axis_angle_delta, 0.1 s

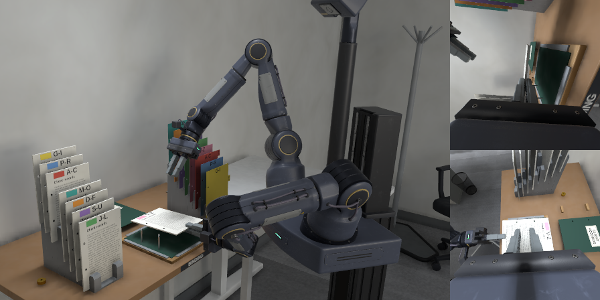R 442 -269 250, 50 39 -77, 62 -79 0, 18. L 400 -171 84, 62 -78 -5, -3 4 -100, 3. Base. Camera 718 1175 746, -29 -92 -27, -95 29 4

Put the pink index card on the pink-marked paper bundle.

right position: 0.0 0.0 0.0; rotation: 0.72 0.64 -0.28 0.2
left position: 0.1 0.0 0.1; rotation: -0.51 0.84 0.17 0.3; gripper: 0.0
base: 0.0 0.0 0.0
